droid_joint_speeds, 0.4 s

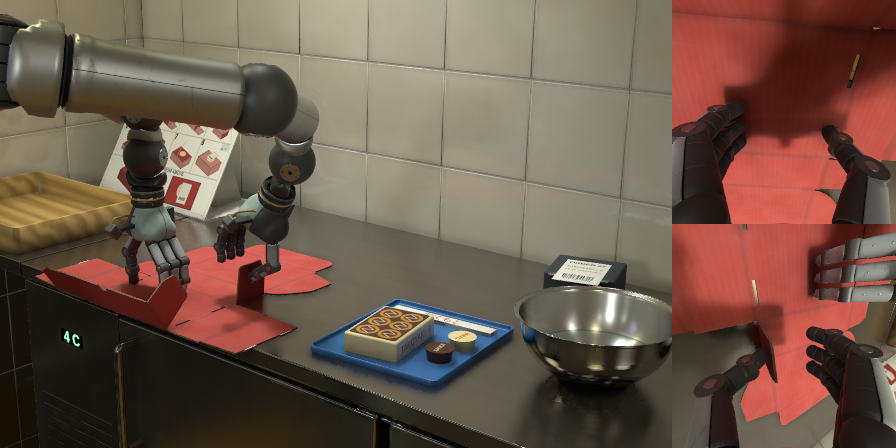R joints 78 31 -95 70 -57 18 40, 620 -102 68, 0 50 -87, -1 87 50, 43, tips 0 -27 143, 23 34 146, 0 33 146, -23 34 146. L joints 84 13 -111 79 -67 -1 67, 541 55 20, 0 -1 -100, 0 100 -1, 89, tips 0 54 145, 23 -53 147, 0 -52 147, -23 -53 146. Torso joints 821. Base. Camera -558 -1325 632, 73 63 -28, 65 -76 0

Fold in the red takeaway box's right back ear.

[0.12, -0.36, -0.08, -0.08, -0.22, -0.29, 0.25, 0.66, 0.000, -0.010, 0.005, 0.000, -0.001, 0.003, 0.000, 0.000, 0.000, 0.000, -0.002, 0.002, 0.00, 0.00, 0.00, 0.00, 0.00, 0.00, 0.00, 0.26, 0.000, 0.000, 0.000, 0.000, 0.000, 0.000, 0.000, 0.000, 0.000, 0.000, 0.000, 0.000, 0.000, 0.000, 0.000, 0.000]
